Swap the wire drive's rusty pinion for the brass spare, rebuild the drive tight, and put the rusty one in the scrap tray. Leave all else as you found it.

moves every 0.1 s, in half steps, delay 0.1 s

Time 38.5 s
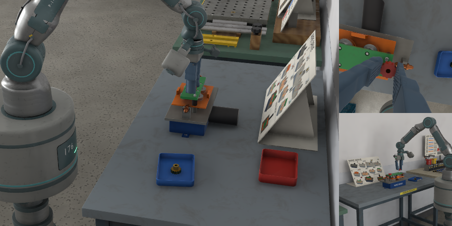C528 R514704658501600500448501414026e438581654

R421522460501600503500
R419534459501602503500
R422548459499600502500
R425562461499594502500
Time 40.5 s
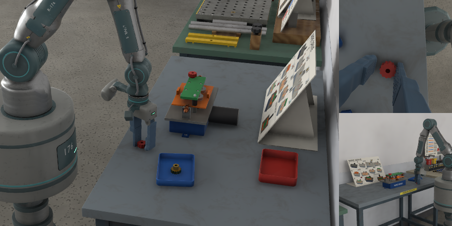C528 R477741639500600500422500563037e446587643

hold
R497488501
R493468503
R500444512500512500500
R512424522500532500500
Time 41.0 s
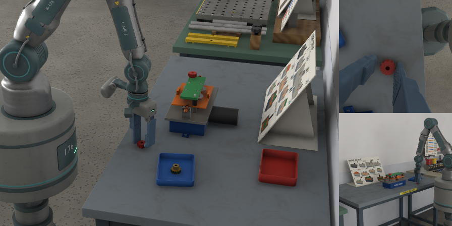C528 R477735640500600500424500565037e440583645

R530424538500560500500
R542438553500586500500
R551450564500602500503
R554456568500606500500
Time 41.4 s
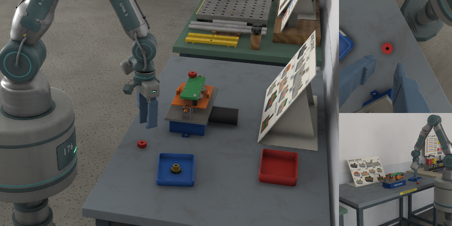C528 R486721652500600500480500598037e432578651

R552456567501606498500
R550454566501606498500
R550454566501606498500
R551456569501606498500
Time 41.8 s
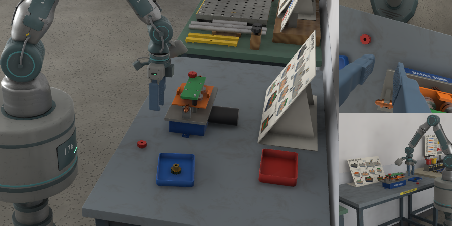C528 R496713664499600499545501589040e432578657

R552458567501608498500
R552462567501608498500
R550468566501606498500
R550474566501606498500
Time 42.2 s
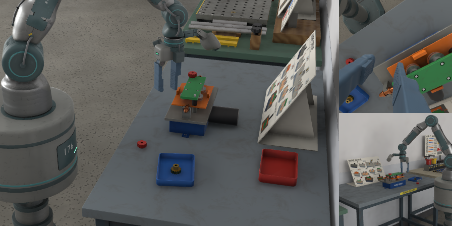C528 R507705678499600500595501533040e435581662

R550480566499606497500
R550482566499606497500
R548484565501604498500
R549484560501602498500
